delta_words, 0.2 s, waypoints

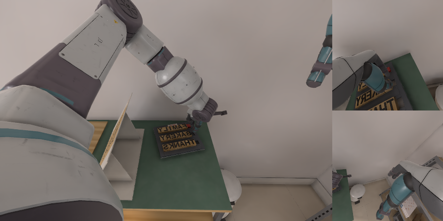R 325 120 302, 0 100 0, 75 0 66, 119, tips 21 -14 152, 30 130 154, 6 130 155. L 155 600 634, -1 100 2, 23 2 -97, 6, tips 22 -39 153, 24 -77 155, 9 -54 93. Base. Camera 1493, 0 60 80, 100 0 0

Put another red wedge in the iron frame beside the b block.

R right 0t500500500m500500500 L left 6 up 41 away 2 open 2t500502500i499498500m500500500 B500500500
